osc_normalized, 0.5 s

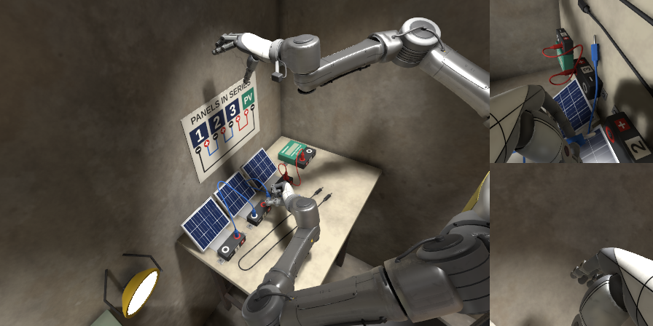R 787 163 594, 73 17 -66, 61 28 74, 104, tips 9 -10 133, 25 112 135, 7 113 135, -11 113 131. L 660 163 101, 80 38 -47, -43 90 0, 0, tips 18 -39 122, 20 -62 123, 7 -48 68, -11 -46 60. Base. Camera 124 628 915, 61 -43 -66, -64 -76 -10

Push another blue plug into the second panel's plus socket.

[0.000, 0.000, 0.000, 0.000, 0.000, 0.000, -1.00, 0.000, 0.000, 0.000, 0.000, 0.000, 0.000, 0.000, 0.000, 0.000, 0.000, 0.000, 0.000, 0.134, 0.020, -0.108, 0.042, -0.077, -0.001, 1.00, -0.006, 0.043, 0.024, -0.012, -0.044, 0.031, 0.000, 0.000, -0.006, 0.000, -0.009, -0.006, 0.000, 0.000, 0.000]
